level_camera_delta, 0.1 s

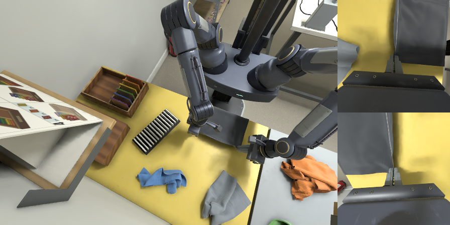R 100 754 251, 0 100 0, -43 0 -90, 2. L 303 755 153, -38 90 19, 44 0 90, 2. Base. Camera 801, -4 91 42, 100 4 0

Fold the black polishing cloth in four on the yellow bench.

R491502482500500500498 L492501481500500500498 B500500500
